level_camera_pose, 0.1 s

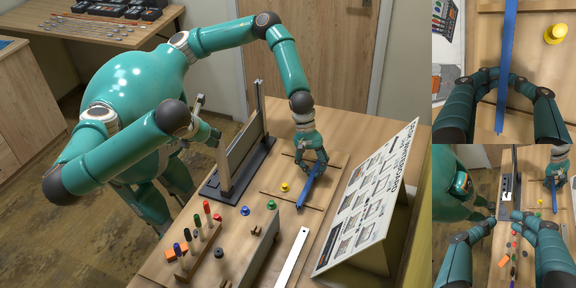R -125 649 784, 11 77 63, 92 16 -36, 24, tips 0 -21 146, 12 20 146, -12 20 147. L 182 943 907, 11 94 -33, -88 25 41, 10, tips 0 14 145, 12 -13 146, -12 -13 146. Base. Camera 980, -9 65 75, 99 14 0
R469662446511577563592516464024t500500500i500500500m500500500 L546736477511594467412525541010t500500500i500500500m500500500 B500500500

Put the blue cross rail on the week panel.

L545728477510594467412524541000t500475487i500519491m500518492
